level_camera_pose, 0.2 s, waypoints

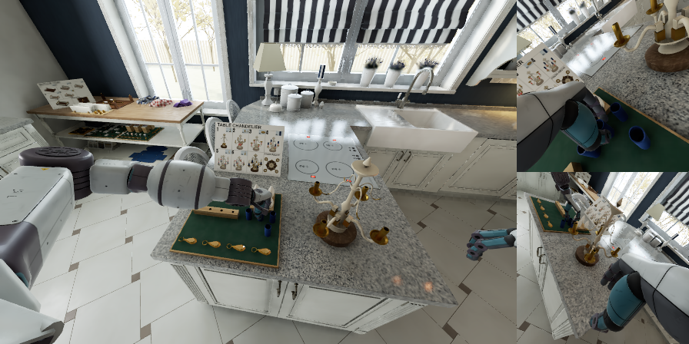R 593 453 173, 0 100 0, -46 0 89, 69, tips 22 13 154, 30 103 155, 6 102 155. L 14 629 477, 0 100 0, -51 0 -86, 18, tips 22 -39 153, 30 -76 154, 6 -78 154. Base. Head 13 40. Camera 697, 0 64 77, 100 0 0
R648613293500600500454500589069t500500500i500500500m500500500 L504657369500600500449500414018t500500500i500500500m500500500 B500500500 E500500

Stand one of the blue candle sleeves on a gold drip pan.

L504653369500600500449500414003t500490497i499506498m500505498 E499500
